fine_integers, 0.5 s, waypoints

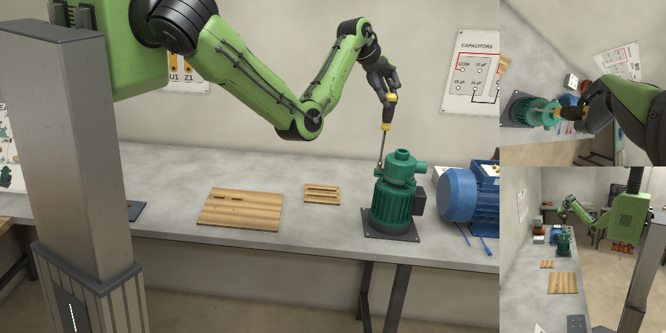R 609 -391 384, -7 -52 -85, 99 5 -11, 29, tips 14 25 125, 24 68 126, 6 69 125, -10 40 65. Base. Camera -530 -760 767, 72 52 -46, 60 -80 2
60907,-39146,38418,18681,20183,-6336,2870,1401,2452,12481,2382,6795,12575,630,6850,12510,-976,4014,6540,0,0,0

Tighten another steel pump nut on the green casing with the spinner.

61045,-39489,38418,26046,16709,-3995,1088,1879,4746,11815,2222,5601,12251,557,5839,12189,-974,4018,5965,-2,-1,2
